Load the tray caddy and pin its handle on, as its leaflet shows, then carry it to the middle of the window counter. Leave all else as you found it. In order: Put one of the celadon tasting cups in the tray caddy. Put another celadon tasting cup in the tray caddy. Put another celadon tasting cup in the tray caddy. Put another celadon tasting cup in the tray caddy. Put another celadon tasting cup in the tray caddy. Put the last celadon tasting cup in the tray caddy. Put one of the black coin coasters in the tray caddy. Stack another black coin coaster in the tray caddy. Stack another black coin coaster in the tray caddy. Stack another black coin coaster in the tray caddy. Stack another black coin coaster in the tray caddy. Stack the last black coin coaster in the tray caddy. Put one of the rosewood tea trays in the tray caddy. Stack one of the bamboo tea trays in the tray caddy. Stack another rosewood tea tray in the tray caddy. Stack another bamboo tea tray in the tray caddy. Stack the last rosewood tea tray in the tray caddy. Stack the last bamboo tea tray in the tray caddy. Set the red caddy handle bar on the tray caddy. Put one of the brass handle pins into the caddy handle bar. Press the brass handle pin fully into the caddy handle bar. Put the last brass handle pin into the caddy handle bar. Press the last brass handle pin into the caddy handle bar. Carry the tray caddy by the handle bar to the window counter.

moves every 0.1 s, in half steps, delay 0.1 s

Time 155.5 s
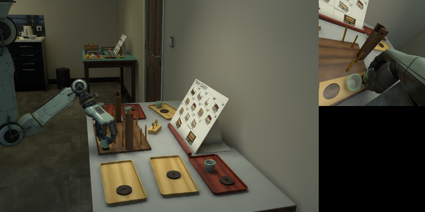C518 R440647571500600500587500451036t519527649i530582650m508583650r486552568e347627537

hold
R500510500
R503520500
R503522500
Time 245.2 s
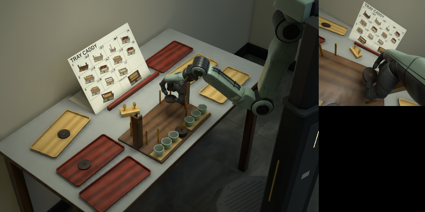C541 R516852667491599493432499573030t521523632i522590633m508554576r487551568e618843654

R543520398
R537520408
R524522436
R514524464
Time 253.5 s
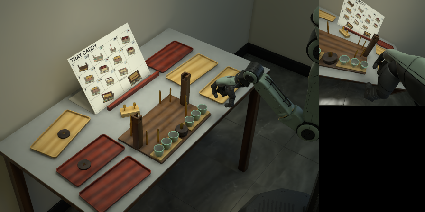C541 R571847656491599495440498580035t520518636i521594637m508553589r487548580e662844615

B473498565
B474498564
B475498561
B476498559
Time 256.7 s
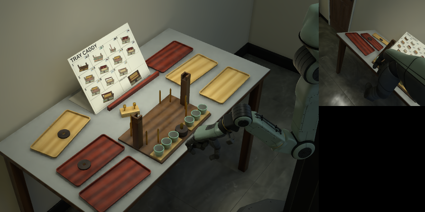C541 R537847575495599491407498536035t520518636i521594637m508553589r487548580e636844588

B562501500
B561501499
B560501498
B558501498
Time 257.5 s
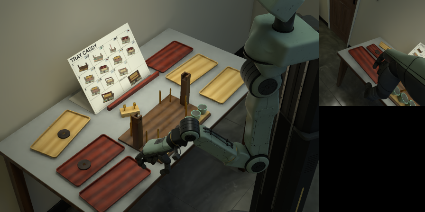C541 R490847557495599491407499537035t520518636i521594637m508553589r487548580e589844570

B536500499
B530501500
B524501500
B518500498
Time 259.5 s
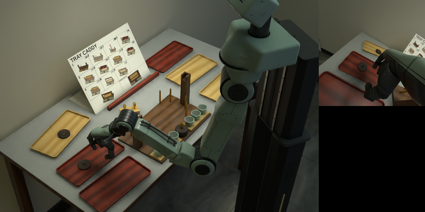C541 R435856593492599492430501571036t520518636i521594637m508553589r487548580e539840567

R415518593502528502500
R415516593502526502500
R417514589502526502500
R421514585502526502500
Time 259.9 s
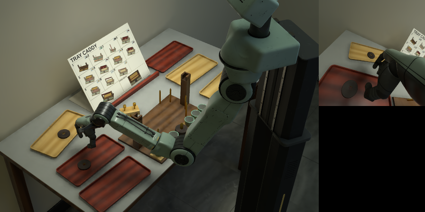C541 R417860614491599493446501584036t520518636i521594637m508553589r487548580e520832574

R429514578502524504500
R436512570502520504500
R440510566502518502500
R446508558502518502500
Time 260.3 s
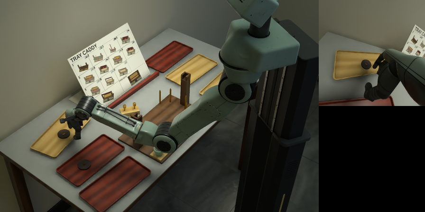C541 R402863630490599494460501592036t520518636i521594637m508553589r487548580e505821582

R452508550502516502500
R456510548502514502500
R466514540502512502500
R478524524502508502500
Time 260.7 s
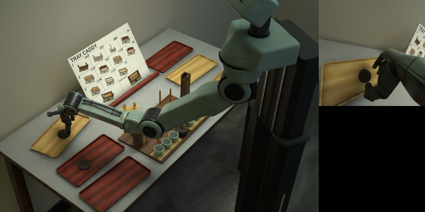C541 R392866640489599495470501595036t520518636i521594637m508553589r487548580e493808587

R488522512
hold
R498500500
hold
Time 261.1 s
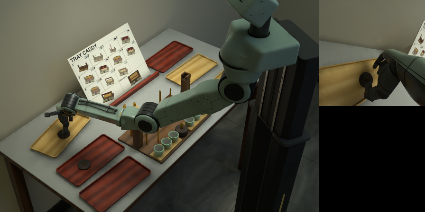C541 R391869642488599496471501596036t520518636i521594637m508553589r487548580e491806588

hold
R500518498502496500500
R500548498502490500500
R500554498500492500500
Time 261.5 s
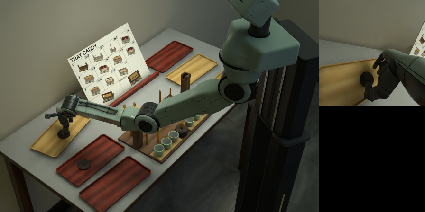C541 R390874642489599497468500595036t520518636i521594637m508553589r487548580e491806588

R500538500
R500518500
R502506498
R502504498
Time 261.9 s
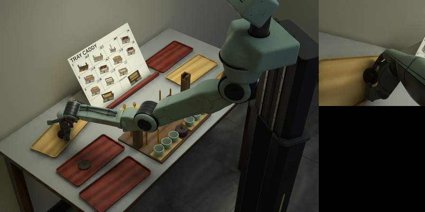C541 R390879642488599496467500594035t520519636i521594637m508553589r487548580e491805589

Rt500500499i500500499
Rt501503494i501497494
Rt501504493i501496493
Rt502505495i501497497
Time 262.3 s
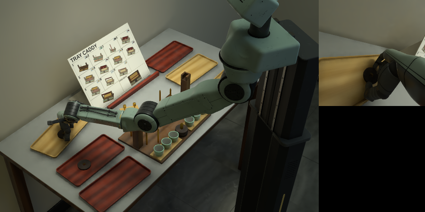C541 R391879641489599496467500594031t521521631i521591632m508553589r487548580e491805589

Rt500500503i500499503r500500499
Rt499501504i500497503m500500497r500500497
R500502500500498500500m500500496r500500496
Rt500503499i500497498
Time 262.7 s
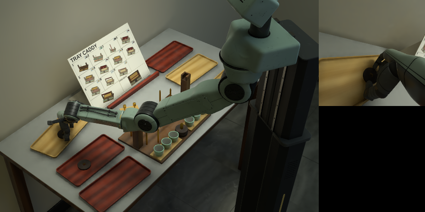C541 R390878642488599496466499594030t521522633i521590634m508553587r487548577e491805589

Rm500500496r500500496
Rm500500496
Rr500501497
Rm500500497r500501498
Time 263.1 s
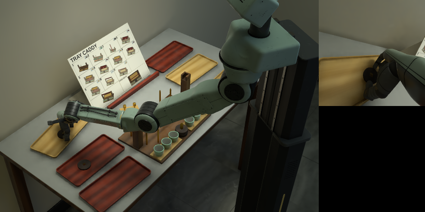C541 R390879641488599496466500594030t521522632i521590633m508553582r487549573e491805589

R502494500
R502482500
R512472502t500504499r500501499
R530472504500496500500i501496499m500500498r500501498
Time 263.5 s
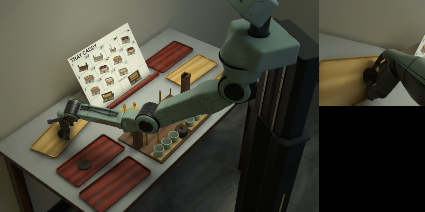C541 R392875642488599496466500594030t521522632i521590633m508553581r487550572e493808588

R548474506500494500500t501505498m500501497r500501497
R558476506500494500500r500501497
R562478506500492500500m500501497
R566478506500490498500t500505499i500495499r500501498
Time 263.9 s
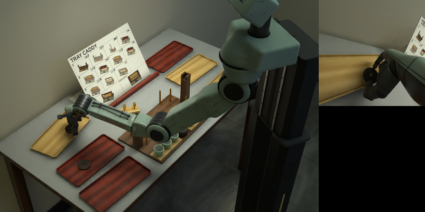C541 R403870643488599496461499592030t522522631i522590633m508554577r486551569e506820587

R576474509498490498500
R584470509498490500500
R592466511500490500500
R602464511500488498500
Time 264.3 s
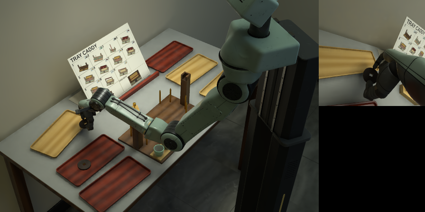C541 R422863645488599495454498589030t522523632i521590633m508554576r486552567e521830585

R608462511498486498500
R610462513498486498500
R612462513498486498500
R612462513498486498500
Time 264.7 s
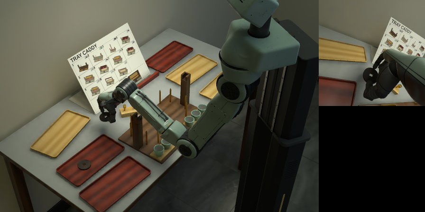C541 R446854647489599494445499584030t522522632i521590633m508554576r486552567e536837583

R614466511500486498500
R616472507500484498500
R618482501498484498500
R620494497498486498500
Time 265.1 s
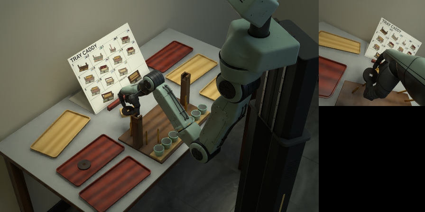C541 R472848648489599493436498577030t522522632i521590633m508554576r486552567e550841580

R620504493498486498500
R618514489498484498500
R616522487500484498500
R614526487500486498500
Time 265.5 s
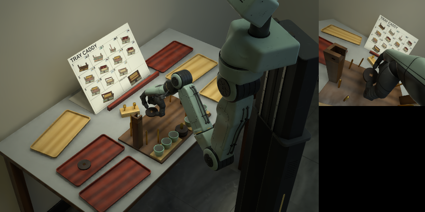C541 R498850646490599492427498569030t522522632i521590633m508554576r486552567e562843570

R610526485498488496500
R604524485498488496500
R590526489500488498500
R562528492500492498500
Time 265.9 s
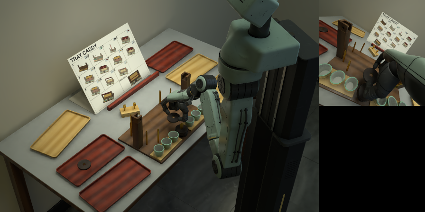C541 R521856643491599491421498562030t522523632i521590633m508554576r486552567e567844560

R534524496498496498500
R514512498
hold
R500500500500500498500
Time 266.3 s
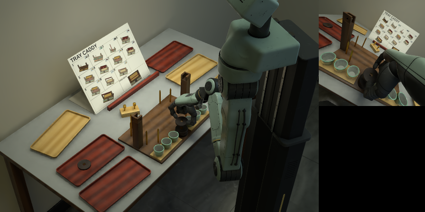C541 R526859642492599490420499560030t522523632i521590633m508554576r486552567e567844558

hold
R500502502498500500500
R502504502494500506500
R502506504492500508500
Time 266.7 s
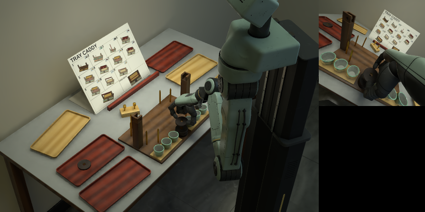C541 R526859642490599488420499560030t522523632i521590633m508554576r486552567e567844559

R502508504492500508500
R504510502492500508500
R502516500
R500522500
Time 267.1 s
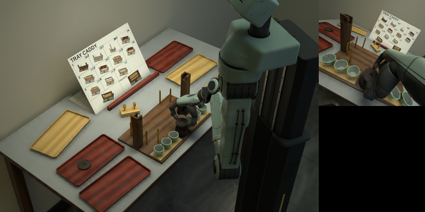C541 R526862643485598483420498560030t522523632i521590633m508554576r486552567e567844560

R500526500
R500528500
R500526500
R500518500
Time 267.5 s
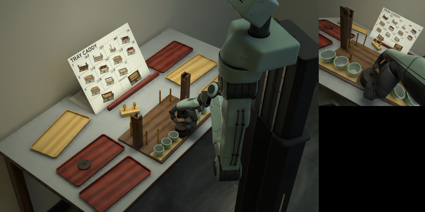C541 R526868643485598483420498560030t522522632i521590633m508554576r486552567e567844558

hold
hold
Rt500504499i501496499
R500498500t500502500i500498500
Rt500500501i500500501
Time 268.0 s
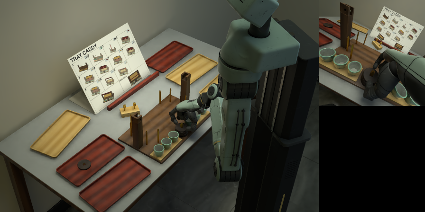C541 R526869643486598484420498560030t522522632i522590633m508554576r486552567e567844557

R500494500t500499501i500501501
R500472500t498499501i499501502
R496450500t499497503i499502503m500499503r500499502
R482444502t498497504i499502503m500499507r500498506
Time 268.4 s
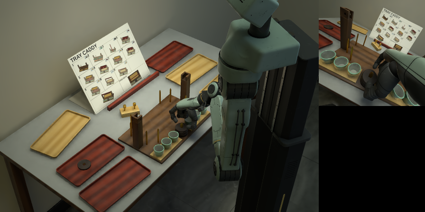C541 R525863643485598484420498560032t520521633i521592635m508554576r487552568e567844559

R462450502500502500500t499498503
R432462506500506498500t499499501i500501500m500500507r500499507
R406474507500508498500i500501500m500500507r500499506
R394480507502510500500t501499500r500499506
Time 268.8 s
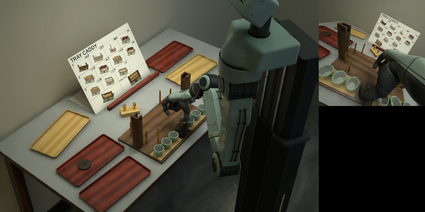C541 R511854644487598484422499563035t519519636i520593637m508553586r487549576e565844567

R390484507502510500500
R388484507502510500500m500500502
R384482507502512500500
R384482507502512500500
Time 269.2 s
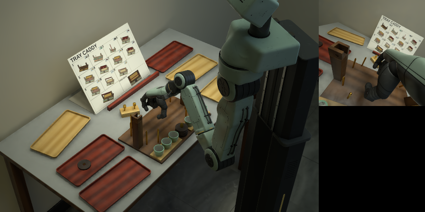C541 R486850645487598486428500569036t520518636i520594637m508553590r487549579e558842576

R384484507502510500500
R384488497502510500500
R384492485502512500500
R390502465504512498500
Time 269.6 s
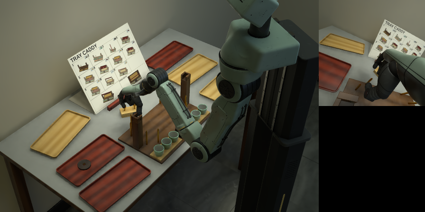C541 R460847645487598488434501575036t520518636i520594637m508553590r487549580e544839583

R398514445504512498500
R413524425502512500500
R429530412502512500500
R439536406502510500500
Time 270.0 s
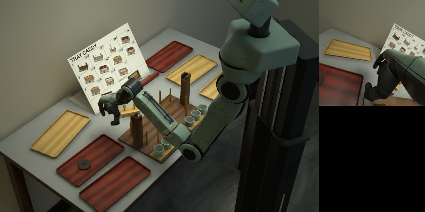C541 R440852629488599491441500581036t520518636i520594637m508553590r487549580e535838578

R443538404502510498500
R445538402502510498500
R445536404500510498500
R449534410500508500500
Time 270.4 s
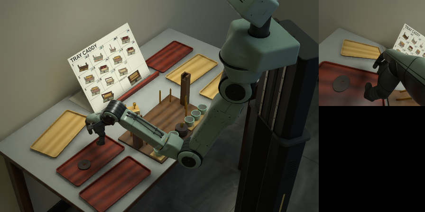C541 R428860607490599493448500586036t520518636i520594637m508553590r487549580e531837570

R453532418500508500500
R468534444
R484532472500502500500
R496522492
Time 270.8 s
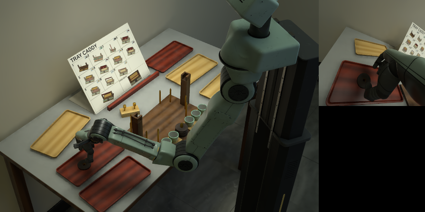C541 R420868595490599494452500588036t520518636i520594637m508553590r487549580e527836566

hold
R500500500
hold
hold
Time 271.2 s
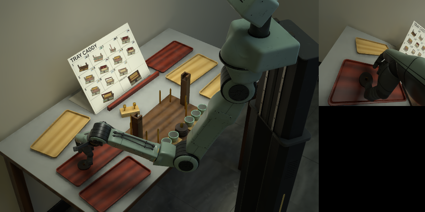C541 R420869594490599494452500588036t520518636i520594637m508553590r487549580e527836566

hold
R502528500500498500500
R502556500
R500552500500498500500
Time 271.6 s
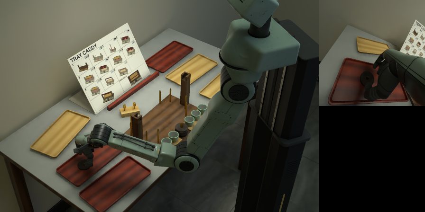C541 R420875594490599494451500587036t520518636i520594637m508553590r487549580e528836566

R500530500
R502514500
hold
Rt500502497i500498497
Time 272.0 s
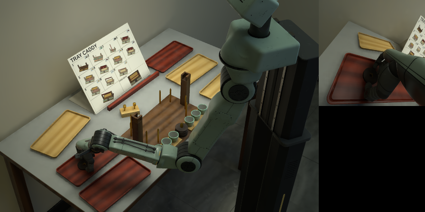C541 R420879594490599494451500587036t521518636i520594637m508553590r487549580e529837566

Rt501505493i501495493
hold
Rt500500501i500500501
Rt499501503i499499503m500500498r500500499
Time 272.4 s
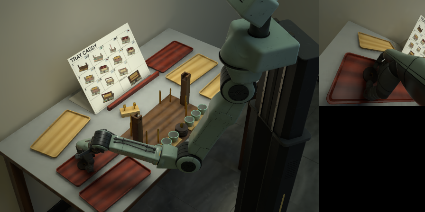C541 R420879594490599494451500587030t522522630i522590631m508553590r487549580e529837566

Ri500498503m500499496r500500496
Rt500503501
Rt501503499i501497498m500500496r500500496
Rm500500496r500500497
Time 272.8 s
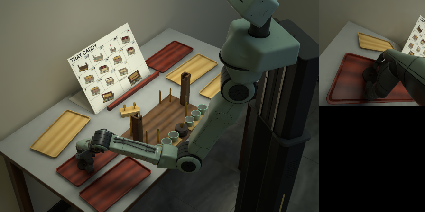C541 R420879594490599494451500587030t521522633i521590634m508552586r487549576e529837566

Rm500500496r500501497
Rm500500497r500501497
Rt500502499m500501498
hold
R500500500
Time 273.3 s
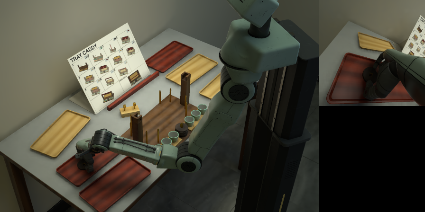C541 R420879594490599494451500587030t521522632i522590633m508553581r487550572e529837566

R500490500
R502476504
R508468516t500504499i500496499m500500498r500501499
R518468532500498500500m500500497r500501498
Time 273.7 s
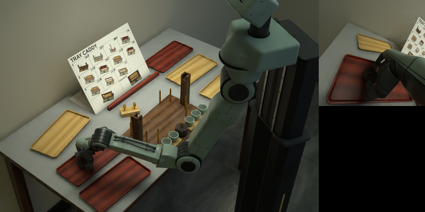C541 R421874596490599494451500587030t521523632i522590633m508553581r487550571e529837566

R532462556500496500500m500500497r500501497
R545454576500496500500m500501497
R551450588500494500500r500501498
R553450590
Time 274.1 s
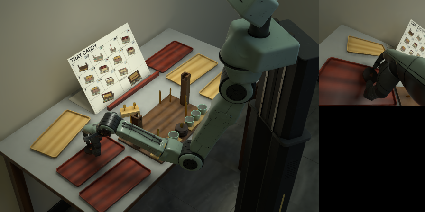C541 R430865612489599494447500585030t521523632i521590633m508554577r487551568e534838571

R551450592500496498500m500500499
R551450590500494498500
R557450588500494500500
R565454586500494500500
